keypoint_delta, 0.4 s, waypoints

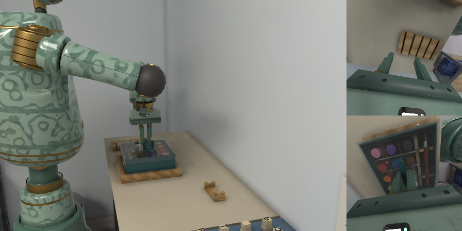R -109 390 1181, 0 100 0, -97 0 -25, 13. L -144 368 1461, -1 100 0, -97 -1 -25, 55. Base. Camera 1299, 0 24 97, 100 2 0

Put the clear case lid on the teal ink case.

R500501500514500504485500496 L500500500 B500500500
